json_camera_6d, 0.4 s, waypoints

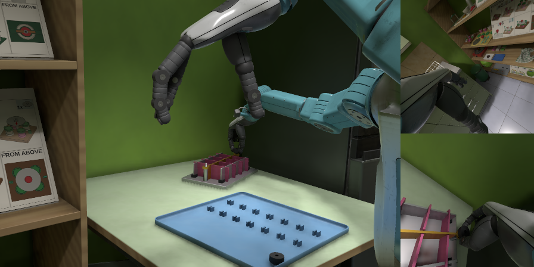R 130 55 1504, -3 98 18, -43 -17 89, 9, tips 10 31 124, 20 66 126, 6 44 70. L 13 -28 497, -2 98 18, 95 -4 31, 96, tips 15 12 123, 21 -106 124, 4 -106 125. Base. Camera 400, 3 -98 -18
{"right": {"position": [0.130, 0.055, 1.504], "rotation": [-0.902, 0.055, -0.428, -0.431, -0.174, 0.885], "gripper": 0.009, "thumb": [0.010, 0.031, 0.124], "index": [0.020, 0.066, 0.126], "middle": [0.006, 0.044, 0.070]}, "left": {"position": [0.013, -0.028, 0.497], "rotation": [-0.309, -0.177, 0.935, 0.951, -0.036, 0.307], "gripper": 0.096, "thumb": [0.015, 0.012, 0.123], "index": [0.021, -0.106, 0.124], "middle": [0.004, -0.106, 0.125]}, "base": [0.000, 0.000, 0.000]}

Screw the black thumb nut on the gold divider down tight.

{"right": {"position": [0.130, 0.054, 1.503], "rotation": [-0.902, 0.055, -0.427, -0.430, -0.174, 0.886], "gripper": 0.011, "thumb": [0.018, 0.028, 0.124], "index": [0.015, 0.068, 0.126], "middle": [0.006, 0.045, 0.069]}, "left": {"position": [0.013, -0.028, 0.496], "rotation": [-0.309, -0.177, 0.935, 0.951, -0.036, 0.307], "gripper": 0.096, "thumb": [0.015, 0.012, 0.123], "index": [0.021, -0.106, 0.124], "middle": [0.004, -0.106, 0.125]}, "base": [0.000, 0.000, 0.000]}
